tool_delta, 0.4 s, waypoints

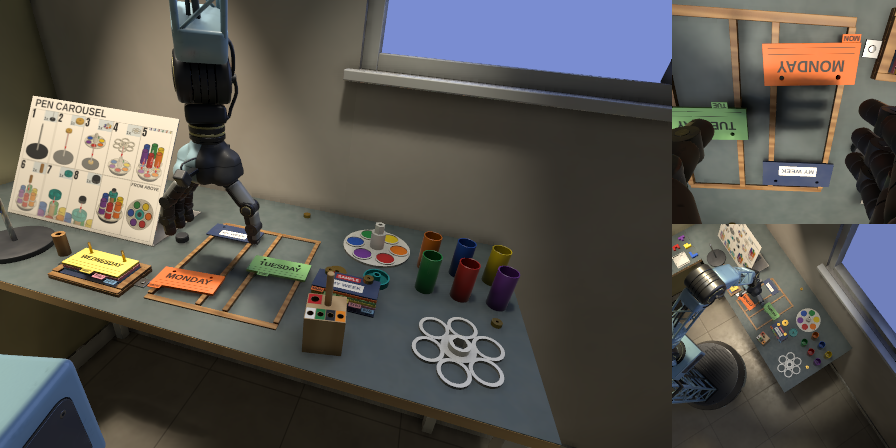R -210 355 600, -1 100 1, -98 -1 21, 137, tips 0 -81 176, 30 79 178, 0 79 178, -30 78 178. Camera 1268, 4 48 88, 100 -9 0

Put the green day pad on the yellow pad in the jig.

R466407508501500498501t500500500i500500500m500500500r500500500
